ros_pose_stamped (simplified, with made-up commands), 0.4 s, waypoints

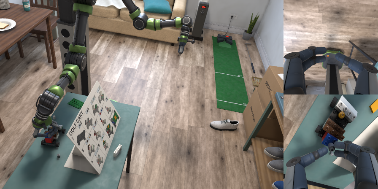R 111 -782 96, 10 12 -99, 65 75 16, 13, tips 0 -15 129, 12 15 131, -12 15 131. L 658 148 206, 0 0 -100, 5 -100 0, 20, tips 0 19 129, 12 -18 131, -12 -18 131. Base. Camera 700 -1509 1142, -13 75 -64, 96 25 10
right_pose: {position: {x: 0.1112, y: -0.7820, z: 0.0962}, orientation: {x: 0.348, y: 0.934, z: 0.074, w: 0.025}}
right_gripper: {position: 0.0132}
right_thumb: {thumb_x: 0.0000, thumb_y: -0.0152, thumb_z: 0.1291}
right_index: {index_x: 0.0115, index_y: 0.0153, index_z: 0.1312}
right_middle: {middle_x: -0.0115, middle_y: 0.0148, middle_z: 0.1308}
left_pose: {position: {x: 0.6582, y: 0.1483, z: 0.2060}, orientation: {x: 1.000, y: 0.027, z: 0.000, w: 0.000}}
left_gripper: {position: 0.0202}
left_thumb: {thumb_x: 0.0000, thumb_y: 0.0191, thumb_z: 0.1292}
left_index: {index_x: 0.0115, index_y: -0.0181, index_z: 0.1308}
left_middle: {middle_x: -0.0115, middle_y: -0.0181, middle_z: 0.1308}
base: {forward: 0.0000, left: 0.0000, turn_left: 0.000}

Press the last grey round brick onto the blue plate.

right_pose: {position: {x: 0.1633, y: -0.8196, z: 0.0983}, orientation: {x: 0.164, y: 0.984, z: 0.063, w: 0.011}}
right_gripper: {position: 0.0144}
right_thumb: {thumb_x: 0.0000, thumb_y: -0.0160, thumb_z: 0.1291}
right_index: {index_x: 0.0115, index_y: 0.0152, index_z: 0.1311}
right_middle: {middle_x: -0.0115, middle_y: 0.0147, middle_z: 0.1307}
left_pose: {position: {x: 0.6583, y: 0.1483, z: 0.2058}, orientation: {x: 1.000, y: 0.027, z: 0.000, w: 0.000}}
left_gripper: {position: 0.0205}
left_thumb: {thumb_x: 0.0000, thumb_y: 0.0193, thumb_z: 0.1293}
left_index: {index_x: 0.0115, index_y: -0.0184, index_z: 0.1310}
left_middle: {middle_x: -0.0115, middle_y: -0.0184, middle_z: 0.1310}
base: {forward: 0.0001, left: 0.0000, turn_left: 0.000}
